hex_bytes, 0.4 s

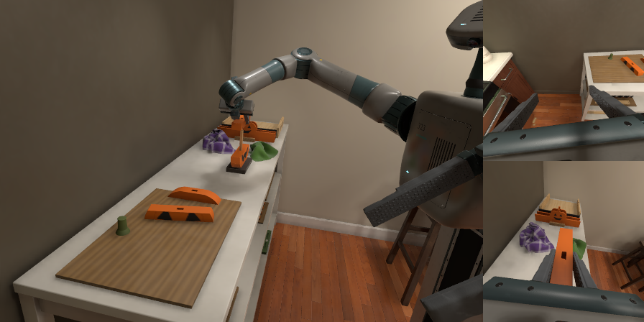R 18 279 1280, 17 54 82, 98 -1 -20, 40. L 168 172 245, -79 62 5, 6 -1 100, 128. Base. Camera 1356, 2 34 94, 100 -6 0

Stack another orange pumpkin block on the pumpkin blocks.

7F280B8758057F981CC69800800800800800800000800800800
